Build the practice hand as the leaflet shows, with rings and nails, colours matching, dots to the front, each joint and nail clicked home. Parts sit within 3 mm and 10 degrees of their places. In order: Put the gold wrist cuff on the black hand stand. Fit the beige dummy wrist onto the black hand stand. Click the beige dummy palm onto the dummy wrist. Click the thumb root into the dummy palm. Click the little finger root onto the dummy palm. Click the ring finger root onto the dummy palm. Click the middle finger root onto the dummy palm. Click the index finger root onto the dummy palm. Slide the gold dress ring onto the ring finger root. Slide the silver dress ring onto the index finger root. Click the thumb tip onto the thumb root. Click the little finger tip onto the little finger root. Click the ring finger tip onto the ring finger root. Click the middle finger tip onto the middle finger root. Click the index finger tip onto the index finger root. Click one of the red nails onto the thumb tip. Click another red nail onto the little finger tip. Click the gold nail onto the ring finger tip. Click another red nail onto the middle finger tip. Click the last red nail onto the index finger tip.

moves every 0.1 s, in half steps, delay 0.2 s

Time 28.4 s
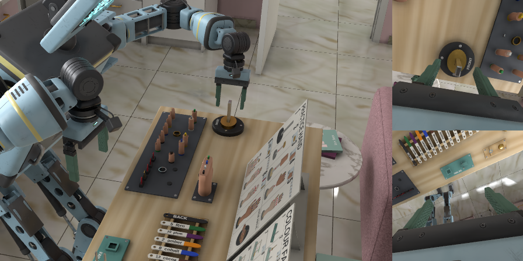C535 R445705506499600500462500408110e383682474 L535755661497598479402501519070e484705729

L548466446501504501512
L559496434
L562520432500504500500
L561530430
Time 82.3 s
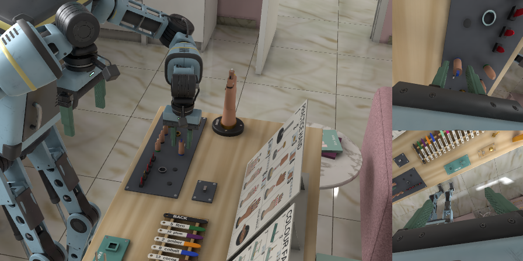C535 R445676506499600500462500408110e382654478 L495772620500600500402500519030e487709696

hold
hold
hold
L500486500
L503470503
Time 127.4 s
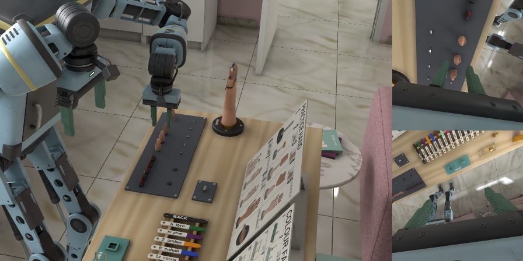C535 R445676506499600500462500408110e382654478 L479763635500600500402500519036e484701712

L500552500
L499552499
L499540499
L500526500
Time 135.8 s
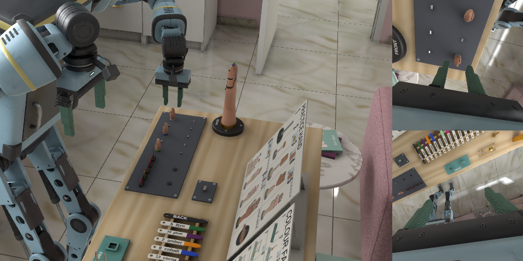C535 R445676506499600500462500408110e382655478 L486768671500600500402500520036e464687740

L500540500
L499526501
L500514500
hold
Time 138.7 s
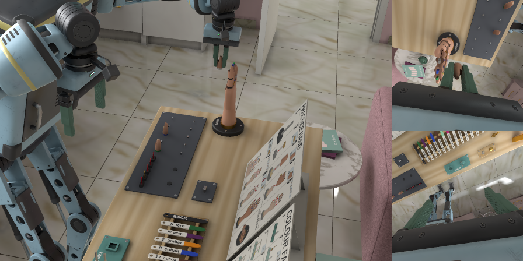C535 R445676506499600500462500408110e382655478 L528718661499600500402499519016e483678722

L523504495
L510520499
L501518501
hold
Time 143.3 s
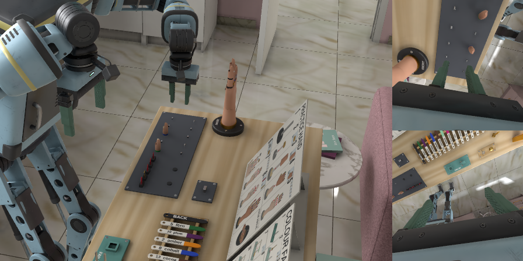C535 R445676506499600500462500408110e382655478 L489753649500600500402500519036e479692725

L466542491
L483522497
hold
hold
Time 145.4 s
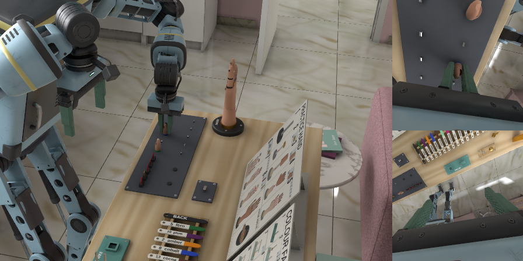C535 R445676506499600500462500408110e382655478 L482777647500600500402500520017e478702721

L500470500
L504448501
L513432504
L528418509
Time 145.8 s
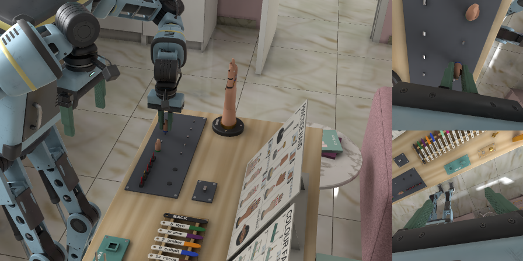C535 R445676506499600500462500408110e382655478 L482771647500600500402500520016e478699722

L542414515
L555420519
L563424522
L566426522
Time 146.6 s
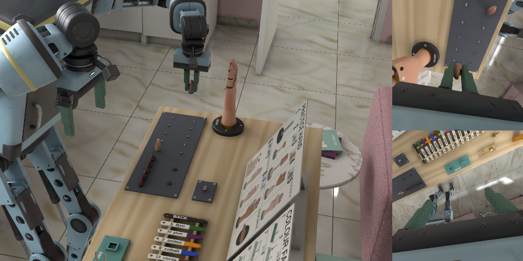C535 R445676506499600500462500408110e382654478 L505736655500600500402500520016e478684727

L566428522
L568426521
L566430522
L566434522501498499500
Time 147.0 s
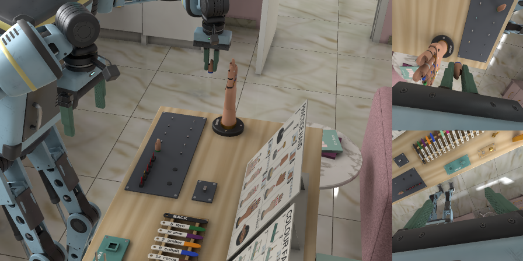C535 R445676506499600500462500408110e382655478 L520719660500600500402500520016e481679725

L562448521
L548488515
L530530510
L513542504
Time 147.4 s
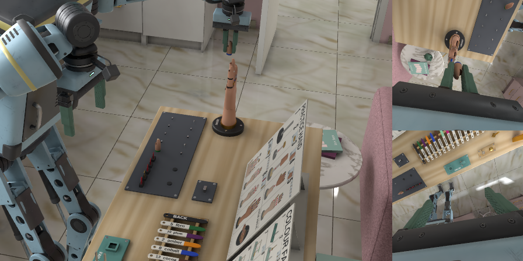C535 R445676506499600500462500408110e382655478 L533709664500600500402500519016e484676720

L504534501
L501518499
hold
hold
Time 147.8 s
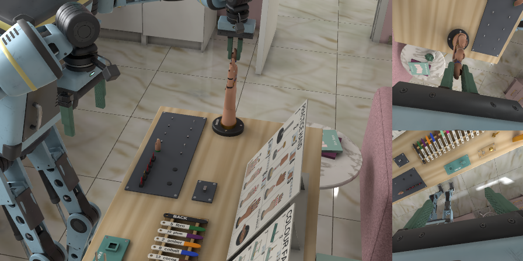C535 R445676506499600500462500408110e382655478 L535717665500600501402500519016e484678720

L499508501
L499516501497500500500
L500518500
L500518500
L500524500
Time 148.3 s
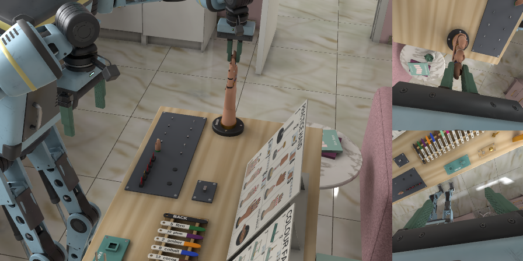C535 R445676506499600500462500408110e382655478 L535719665500600500402500519016e484679721

L500530500e497502503
L500528500
L500522500
hold
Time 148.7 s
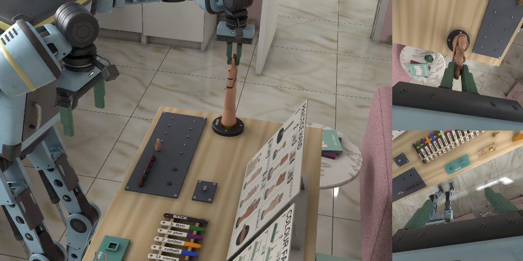C535 R445676506499600500462500408110e382654478 L535721665501600499402501519016e483679722

hold
L500510500
L500500500
L500498500
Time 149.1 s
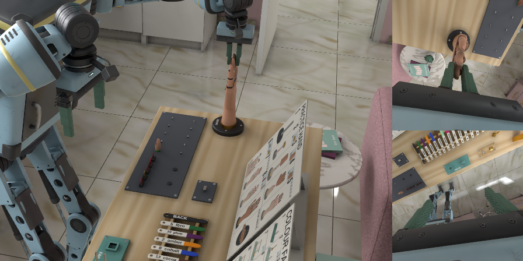C535 R445676506499600500462500408110e382655478 L535721665501600499402501519016e483679722

hold
hold
hold
L500498500500500500517
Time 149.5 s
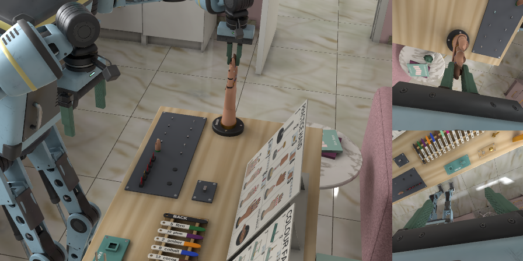C535 R445676506499600500462500408110e382654478 L535721665500600499402501519016e483679722

hold
hold
hold
hold
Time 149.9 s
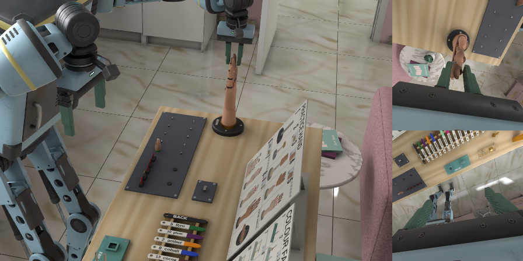C535 R445676506499600500462500408110e382654478 L535720665501600499402501519033e483679722

hold
L500474500
L499446499
L494422494
L486420491
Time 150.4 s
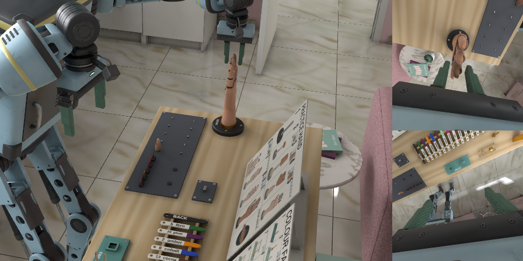C535 R445676506499600500462500408110e382654478 L535716665501600499402501519033e484677721

L468452478
L451496464
L443536458
L438560457501502501503e497516506
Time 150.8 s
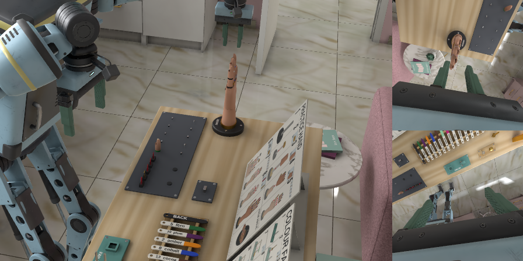C535 R445676506499600500462500408110e382654478 L529704662501600499402501519033e485674720

L438570457
L438572457
L438572457
L438572457
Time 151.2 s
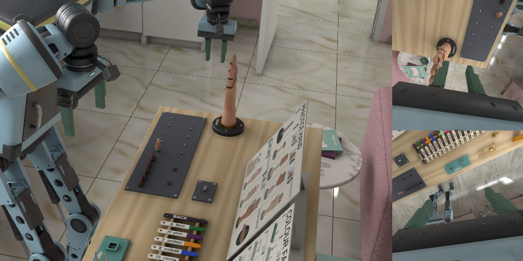C535 R445676506499600500462500408110e382655478 L516717652501600500402500520036e485679720

L438570457
L438570457
L438572457
L438572457
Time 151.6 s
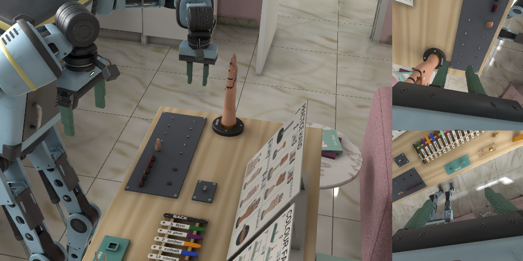C535 R445676506499600500462500408110e382655478 L503732642500600500402500520036e486686716

L441570457
L441570457e508538462
L438570457e505540459
L440566458e504544458
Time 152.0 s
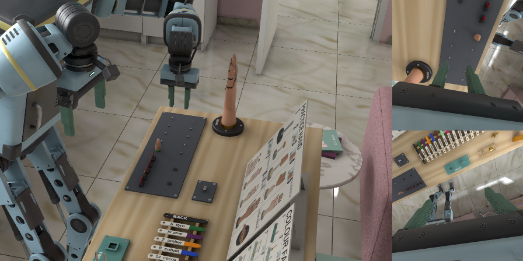C535 R445676506499600500462500408110e382655478 L489748633500600500402500520036e488695708

L452554468
L468538475
L483520486
hold
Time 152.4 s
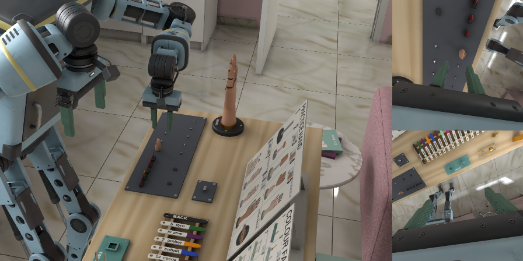C535 R445676506499600500462500408110e382654478 L478761624500600500402500520036e488703700

hold
hold
hold
L500520500
L500542500
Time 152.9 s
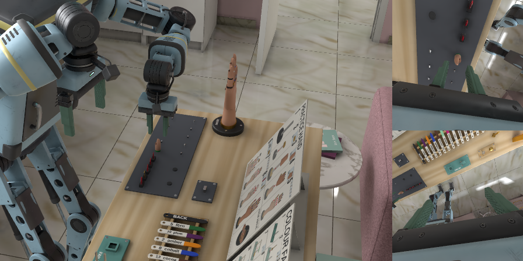C535 R445676506499600500462500408110e382654478 L477763623500600500402500520036e488704699

L499552501
L500552500
L500540500
L500526500
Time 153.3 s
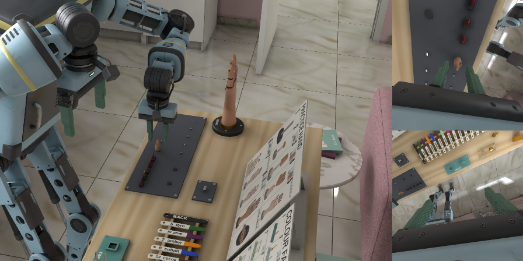C535 R445676506499600500462500408110e382654478 L477772624500600500402500520036e486709699

L500514500
hold
hold
L500500500499500501464
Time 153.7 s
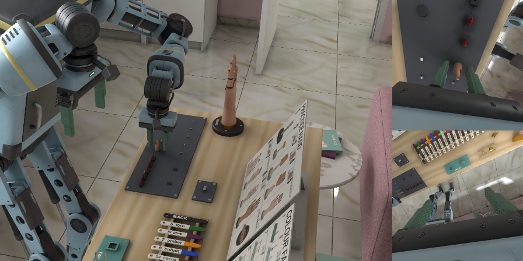C535 R445676506499600500462500408110e382654478 L477777623500600500402500520036e486710699

hold
hold
hold
hold
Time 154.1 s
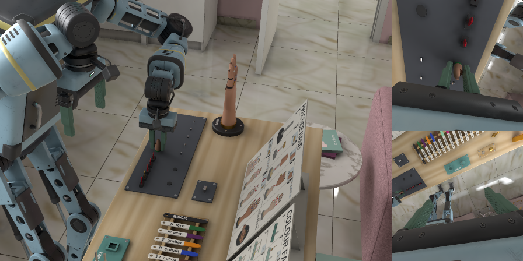C535 R445676506499600500462500408110e382654478 L477777623500600499402500520017e485710699

hold
L500486500
L503468503
L517450514
L532438525
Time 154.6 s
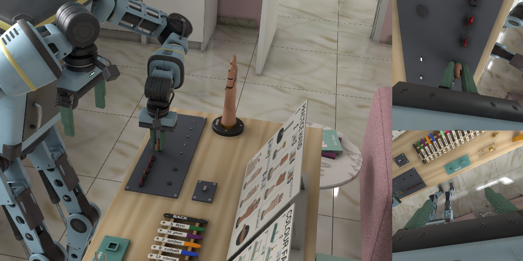C535 R445676506499600500462500408110e382654478 L477775623500600499402500520016e486709700

L546428536
L556424543e502442548
L560422548e498440549
L559422546
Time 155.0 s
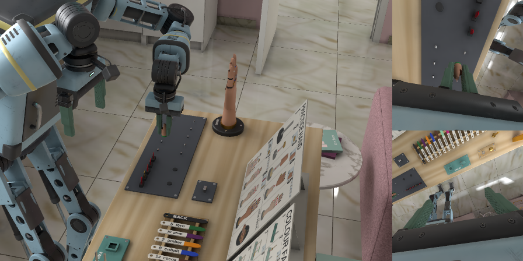C535 R445676506499600500462500408110e382654478 L485760630500600499402500520016e487698708

L559424546
L559426546500498500500
L560422548
L560422548
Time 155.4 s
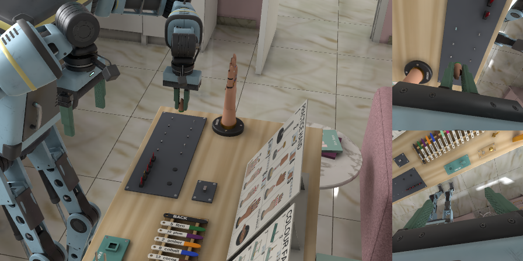C535 R445676506499600500462500408110e382654478 L498743640500600499402500520016e485688718

L560424548
L559424546
L559422546
L559424546
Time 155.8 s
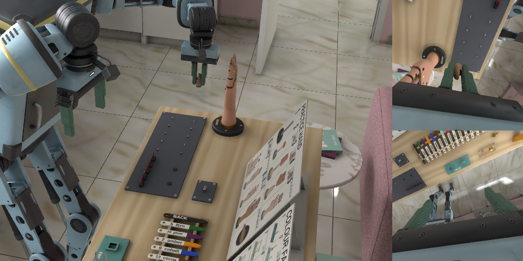C535 R445676506499600500462500408110e382654478 L511726651499600499402500519016e482681723

L559424546
L560424548e503468497
L560430548
L557446545e506470492
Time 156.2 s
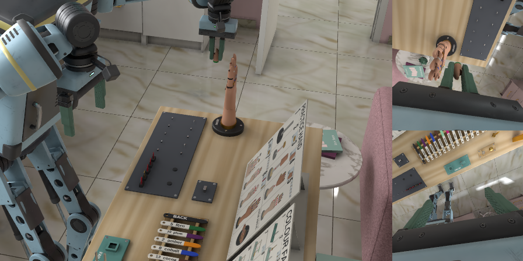C535 R445676506499600500462500408110e382654478 L524709661499600499402500519016e483675723

L546492536e501482499
L532538525e496502507
L517568512e493518510
L506576503
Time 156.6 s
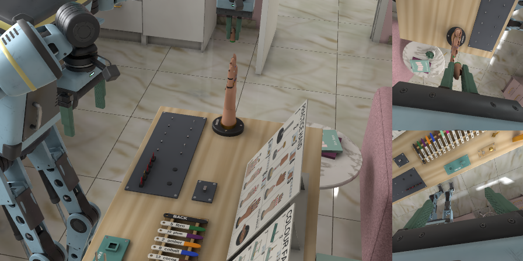C535 R445676506499600500462500408110e382655478 L535702670499600499402499519016e483671723

L500564500
L499544501
L500520500
hold
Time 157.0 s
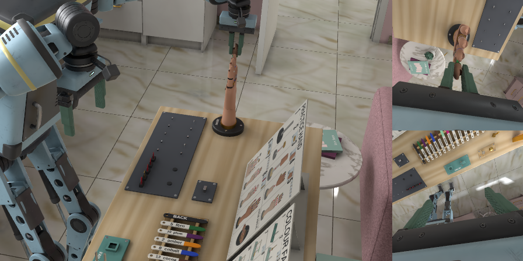C535 R445676506499600500462500408110e382654478 L536717671499600499402500519016e482676724

hold
L499508499
L499514496
L500518497
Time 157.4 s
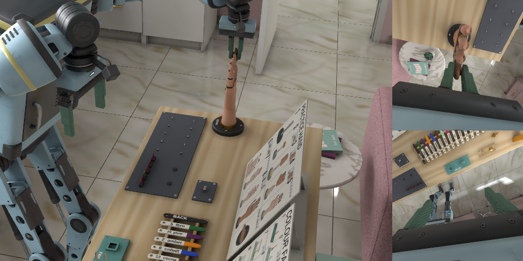C535 R445676506499600500462500408110e382654478 L536719671500600499402500519016e481676724

L500520500
L500524500
L500532500
L500528500500502503500
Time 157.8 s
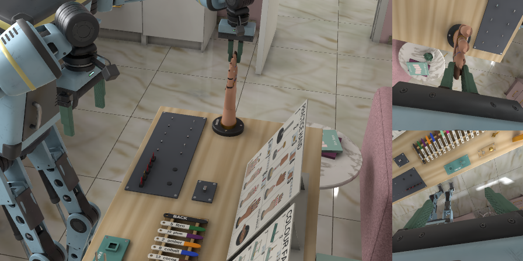C535 R445676506499600500462500408110e382654478 L536722671500600499402501519016e481677724

L500522500
hold
hold
L500510500
L500500500
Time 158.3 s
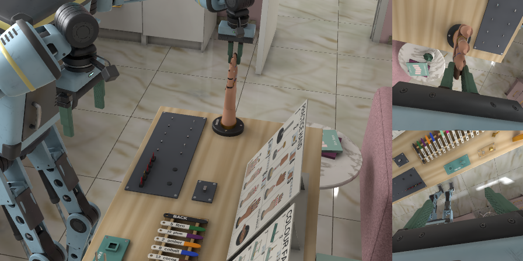C535 R445676506499600500462500408110e382654478 L536722671500600499402500520016e481677724

L500498500
hold
hold
hold
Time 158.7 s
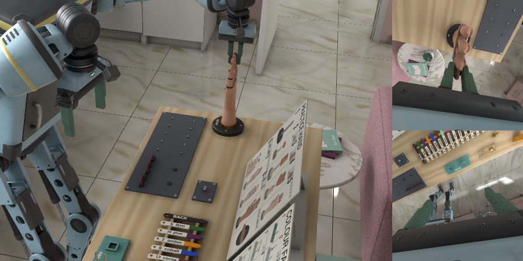C535 R445676506499600500462500408110e382654478 L536722671499600499402499520016e481677724

L500498500500500500517
hold
hold
hold
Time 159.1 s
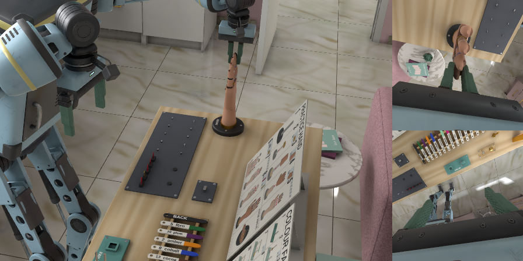C535 R445676506499600500462500408110e382654478 L536722671499600499402499520025e481677724

hold
hold
L500474500
L499446499
L496424493
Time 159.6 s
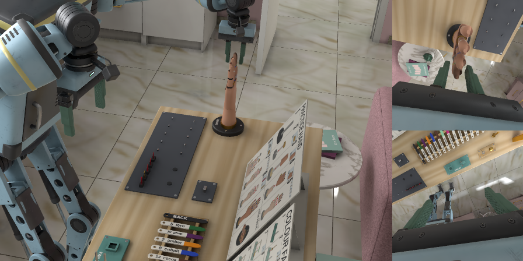C535 R445676506499600500462500408110e382654478 L536722671499600499402499520033e482677724

L486418486e509470489
L469448471e506478494
L454492455e504496496
L446530447e503510497
